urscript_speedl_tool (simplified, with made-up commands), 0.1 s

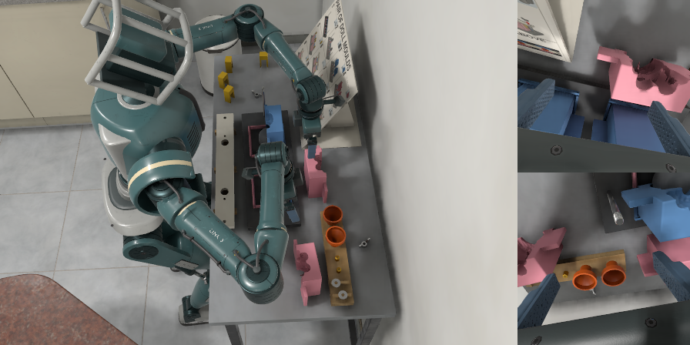R 26 1199 700, 21 98 1, -10 1 100, 110. L 82 1228 919, -1 100 0, 8 0 -100, 110. Base. Camera 1378, -4 84 55, 100 5 0

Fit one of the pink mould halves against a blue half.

right: speedl(in_tool([-0.022, -0.247, 0.070, -0.02, 0.34, -0.08]), a=5)
right: rq_move(0)
left: speedl(in_tool([0.027, 0.163, 0.025, 0.00, 0.00, 0.00]), a=5)
left: rq_move(0)
set_base([0.000, 0.000, 0.00])
